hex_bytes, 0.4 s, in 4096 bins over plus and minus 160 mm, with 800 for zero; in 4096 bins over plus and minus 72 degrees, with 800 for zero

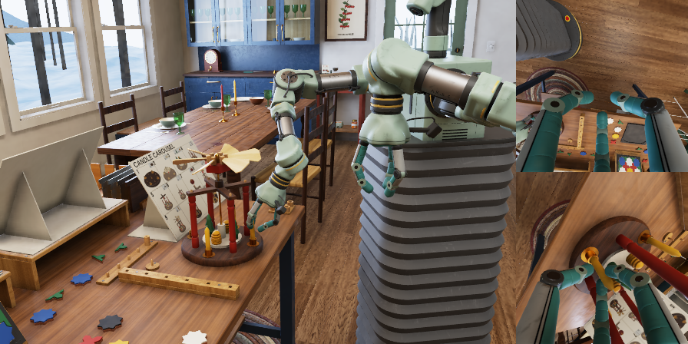R -29 576 1311, -48 87 8, -85 -49 17, 18, tips 0 -23 147, 13 6 148, -12 7 148. L 236 312 877, -1 100 0, 36 1 -93, 30, tips 0 23 147, 20 -11 146, -20 -11 147. Base. Camera 672, -1 30 95, 100 3 0

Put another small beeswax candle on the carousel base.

800800800800800800E4D80080080087080F82B78F81382C800800800800800800C91800800800800800800800800800800800800
